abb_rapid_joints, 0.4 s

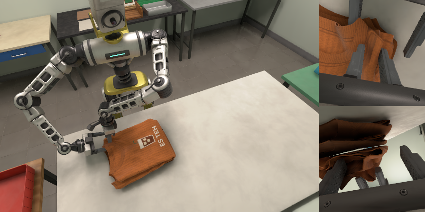R joints 46 60 -88 84 -27 59 -122, 339 -178 59, -14 92 -38, -99 -16 0, 90. L joints 79 -9 -108 87 68 -64 22, 347 -158 90, 16 -20 -97, -98 -18 -12, 24. Torso joints 484. Base. Camera 862 19 912, -61 14 -78, 27 96 -4
T_ROB_R: MoveAbsJ [45.6,59.8,-88.3,84.3,-26.8,59.1,-122.1], vmax, fine, tool0;
T_ROB_R: g_MoveTo 90.0;
T_ROB_L: MoveAbsJ [79.4,-8.6,-107.9,86.7,68.1,-63.6,22.5], vmax, fine, tool0;
T_ROB_L: g_MoveTo 24.3;
Set_torso [483.6];
Set_base [0.0,0.0,0.0];

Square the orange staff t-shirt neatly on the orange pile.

T_ROB_L: MoveAbsJ [80.2,-10.3,-109.3,86.1,68.3,-63.8,24.3], vmax, fine, tool0;
Set_base [-0.2,0.0,0.0];
